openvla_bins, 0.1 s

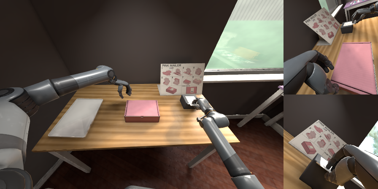R 414 78 740, -1 16 99, -2 -99 16, 8, tips 17 34 124, 24 58 125, 6 60 125, -13 57 121. L -118 4 689, 9 88 47, -74 38 -56, 41, tips 17 -19 124, 26 -75 125, 6 -77 125, -15 -78 121. Base. Head 6 41. Camera 1427, 0 -75 -66

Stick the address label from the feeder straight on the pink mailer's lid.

128 128 128 128 128 128 3 129 133 126 128 126 127 128 126 127 128 128 128 136 126 133 134 131 135 96 128 127 128 128 128 128 128 131 128 128 131 128 128 128 128 128 128
